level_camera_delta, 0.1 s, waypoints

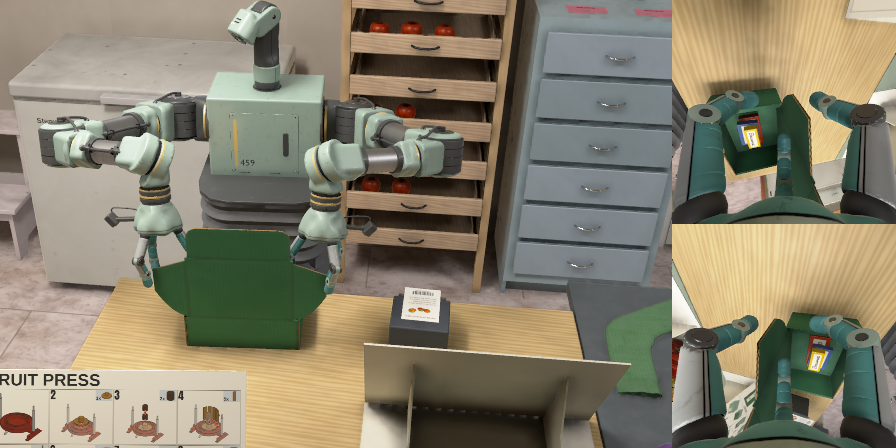R -327 970 1419, 5 97 -24, 52 18 83, 66, tips 0 -41 147, 35 21 147, -35 21 147. L -15 971 1408, -6 97 -23, 46 -17 -87, 66, tips 0 41 146, 35 -20 147, -35 -20 146. Base. Camera 1938, 1 51 86, 100 -2 0

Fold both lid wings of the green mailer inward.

R536495511495559483501t500500500i500499500m500500500 L466495514495441517501t500500500i500499500m500499500 B500500500
